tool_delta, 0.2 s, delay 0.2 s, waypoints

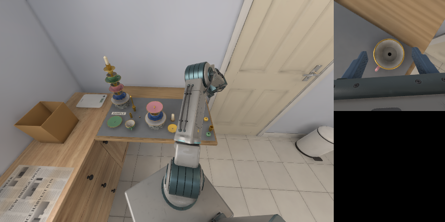R 280 645 746, -27 87 40, 84 0 55, 83. Base. Head -31 48. Camera 1553, 0 74 67, 100 0 0

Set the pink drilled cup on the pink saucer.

R490497522500500499499 B501500501 E501500
